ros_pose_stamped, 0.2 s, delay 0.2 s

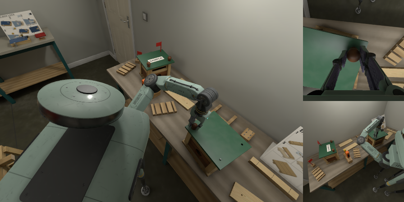R 363 -408 246, 0 0 -100, 56 83 0, 33. Base. Camera -102 -267 957, 63 16 -76, 24 -97 0
pose: {position: {x: 0.3630, y: -0.4084, z: 0.2462}, orientation: {x: -0.294, y: -0.956, z: 0.002, w: 0.001}}
gripper: {position: 0.0328}
base: {forward: 0.0000, left: 0.0000, turn_left: 0.000}

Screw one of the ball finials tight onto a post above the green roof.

pose: {position: {x: 0.3626, y: -0.4092, z: 0.2462}, orientation: {x: -0.694, y: -0.720, z: 0.002, w: -0.003}}
gripper: {position: 0.0001}
base: {forward: -0.0002, left: -0.0001, turn_left: 0.000}
